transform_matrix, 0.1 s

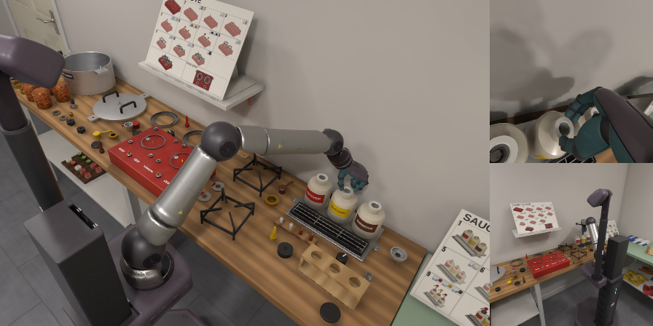R 681 -298 150, 1 0 -100, 71 -71 1, 30, tips 15 24 124, 23 70 126, 6 69 125, -10 40 62, -22 39 56. Base. Camera -200 -519 942, 60 46 -65, 64 -77 5
matrix: 0.707 0.707 0.005 0.681 0.707 -0.707 -0.004 -0.298 0.001 0.007 -1.000 0.150; gripper: 0.030; thumb: 0.015 0.024 0.124; index: 0.023 0.070 0.126; middle: 0.006 0.069 0.125; ring: -0.010 0.040 0.062; little: -0.022 0.039 0.056
base: 0.000 0.000 0.000

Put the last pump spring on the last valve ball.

matrix: 0.707 0.707 0.005 0.674 0.707 -0.707 -0.004 -0.306 0.001 0.007 -1.000 0.161; gripper: 0.032; thumb: 0.015 0.023 0.125; middle: 0.006 0.070 0.125; ring: -0.010 0.041 0.065; little: -0.022 0.040 0.059
